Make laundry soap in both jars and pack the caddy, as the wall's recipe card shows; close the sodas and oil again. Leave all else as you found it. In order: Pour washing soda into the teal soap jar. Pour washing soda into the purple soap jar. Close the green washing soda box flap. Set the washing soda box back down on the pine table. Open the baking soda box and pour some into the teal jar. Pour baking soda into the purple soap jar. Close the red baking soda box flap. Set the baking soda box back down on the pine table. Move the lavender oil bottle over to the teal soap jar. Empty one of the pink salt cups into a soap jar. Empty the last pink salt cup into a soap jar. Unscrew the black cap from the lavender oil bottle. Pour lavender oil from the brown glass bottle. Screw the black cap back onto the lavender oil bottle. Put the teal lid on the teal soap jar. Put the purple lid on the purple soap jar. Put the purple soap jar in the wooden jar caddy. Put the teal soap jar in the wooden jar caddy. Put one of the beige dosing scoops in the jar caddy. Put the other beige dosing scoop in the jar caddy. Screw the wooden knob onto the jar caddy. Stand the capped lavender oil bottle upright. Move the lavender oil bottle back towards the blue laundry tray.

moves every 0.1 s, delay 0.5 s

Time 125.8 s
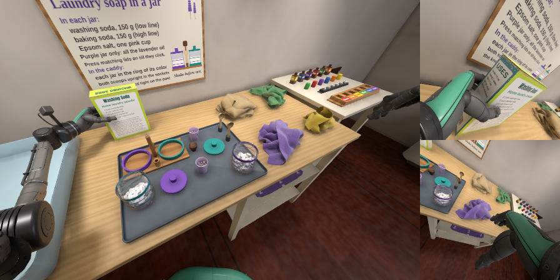C544 R603551309500600500479501598096t515488623i521606624m504606625r487607622l472604602e624558225 L392590386584525548547511412049t516486625i521422625m503423626r487424622l473423610e405580269 E503537

Lt500501500i500498500m500498500r500497500l500497500
Lt500505500i500494500m500494500r500492500l500493500
Lt500509499i500489500m500489499r500488500l500491499
Li500490500m500490499r500489500l500492499
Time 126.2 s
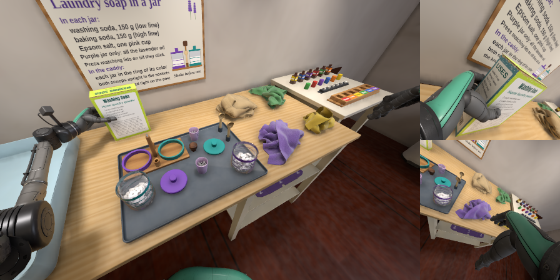C544 R603551309500600500479501598096t515488623i521606624m504606625r487607622l472604602e624558225 L392590386584525548547511412053t516489625i521420625m504421626r487423622l473422610e405580269 E503537

Lt499505500i500495500
Lt499501500l500497499
Ll500497499
hold
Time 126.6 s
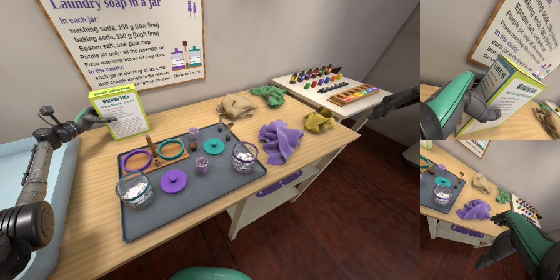C544 R603551309500600500479501598096t515488623i521606624m504606625r487607622l472604602e624558225 L392590386584526548547511412065t516494624i521413625m504415626r487415622l473414610e405580269 E503537

L498499499500500501500
L493498497
L485497492500500501500
L477495487
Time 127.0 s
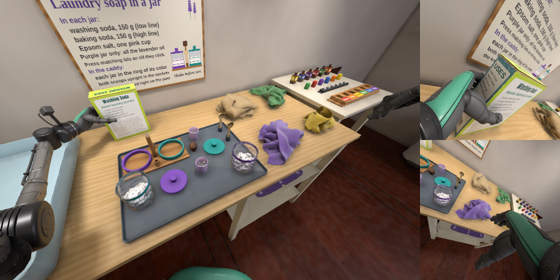C544 R603551309500600500479501598096t515488623i521606624m504606625r487607622l472604602e624558225 L392590386584526548547511412075t515498624i521408625m503409625r487408622l473408608e405580269 E503537

L472495485
L473496485
L480497488
L487498493
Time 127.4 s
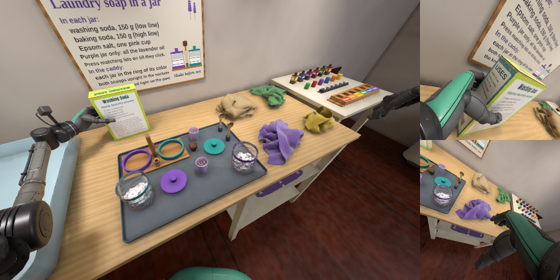C544 R603551309500600500479501598096t515488623i521606624m504606625r487607622l472604602e624558225 L389590385584527548547512412074t515498624i521408625m503409625r487408622l472406608e403579269 E503537

L494498497
hold
hold
L500500500
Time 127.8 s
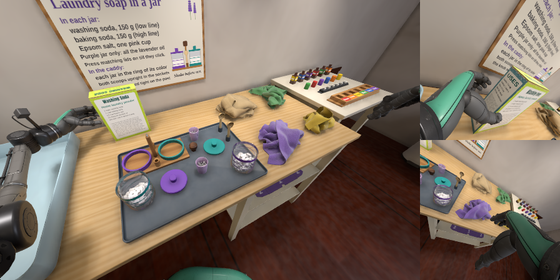C544 R603551309500600500479501598096t515488623i521606624m504606625r487607622l472604602e624558225 L378588379584527548547512412074t515498624i521408625m503409625r487408622l472406608e399576267 E503537

hold
L500497500
L500489500
L500478500
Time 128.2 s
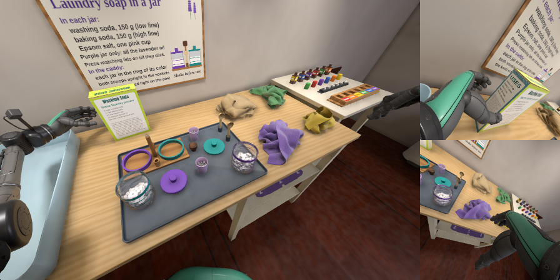C544 R603551309500600500479501598096t515488623i521606624m504606625r487607622l472604602e624558225 L377588378584527548546512412074t515498624i521408625m503409625r487408622l472406608e398575268 E503537

L501463500
L501450500
L500444500
L500443500
L500443500
L500449500
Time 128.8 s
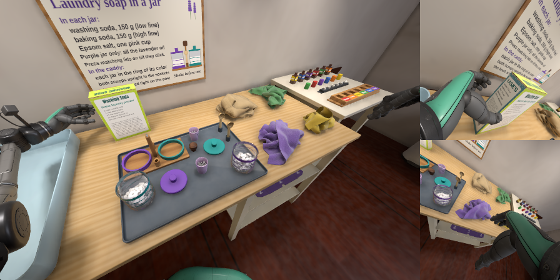C544 R603551309500600499479501598096t515488623i521606624m504606625r487607622l472604602e624558225 L377581378584527548547512412074t515498624i521408625m503409625r487408622l472406608e397575266 E503537

L500463500
L500477500
L500490500
L500497500
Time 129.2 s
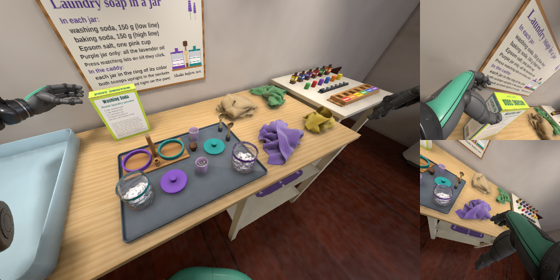C544 R603551309500600500479501598096t515488623i521606624m504606625r487607622l472604602e624558225 L377557378583527548547511412074t515498624i521408625m503409625r487408622l472406608e393569266 E503537

hold
hold
hold
hold
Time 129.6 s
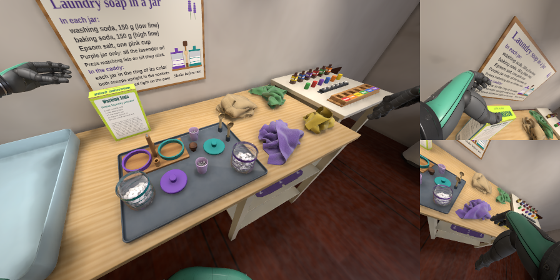C544 R603551309500600500479501598096t515488623i521606624m504606625r487607622l472604602e624558225 L377543378583527548547511412074t515498624i521408625m503409625r487408622l472406608e391565268 E503537

L499500501
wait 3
B499501502
L500500500 B497505510
B492512523
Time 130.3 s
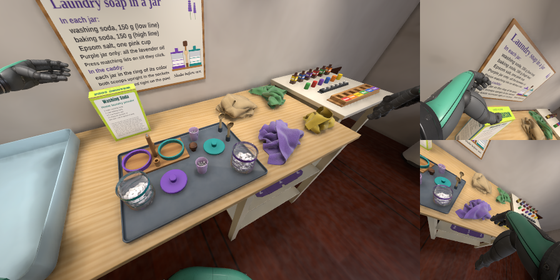C544 R603551309500600500479501598096t515488623i521606624m504606625r487607622l472604602e624558225 L377543378583527548547512412074t515498624i521408625m503409625r487408622l472406608e391564268 E503537

B486520537
B481526550
B477531560
B474534568
B472536571
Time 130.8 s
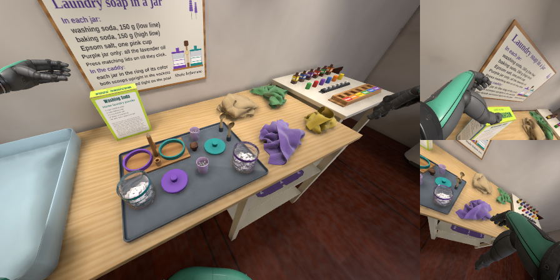C545 R602551309500600499479501598096t515488623i521606624m504606625r487607622l472604602e622558226 L377543378583527548547512412074t515498624i521408625m503409625r487408622l472406608e388564266 E503537

B472536572
B473535570
B476532565
B479528556
